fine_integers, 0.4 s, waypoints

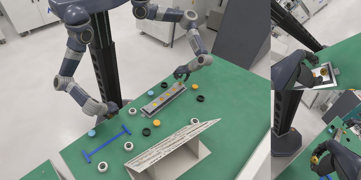R 330 -270 74, 0 -1 -100, -24 97 -1, 18, tips 14 29 124, 24 62 125, 6 62 125, -10 43 56, -22 42 51. L 422 258 92, 0 0 -100, 97 25 0, 38, tips 15 -20 125, 24 -74 125, 7 -73 125, -10 -40 66, -22 -39 60. Base. Camera 891 -544 906, -53 45 -72, 67 75 -3
33031,-27018,7379,-3778,31162,-131,1803,1442,2905,12364,2364,6208,12527,564,6208,12514,-1010,4264,5585,-2210,4227,5091,42174,25777,9188,19209,24830,-36,3829,1493,-2012,12459,2412,-7353,12537,654,-7329,12508,-1007,-4030,6591,-2156,-3881,5959,0,0,0

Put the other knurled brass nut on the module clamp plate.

33231,-12433,7366,2462,31304,-41,350,1641,4755,11814,2164,5206,12126,550,5397,12180,-1057,4214,5644,-2174,4228,5079,42128,25802,9229,19200,24844,-59,3803,1504,-1987,12461,2416,-7359,12535,650,-7294,12504,-984,-4004,6514,-2110,-3929,5928,11,2,2
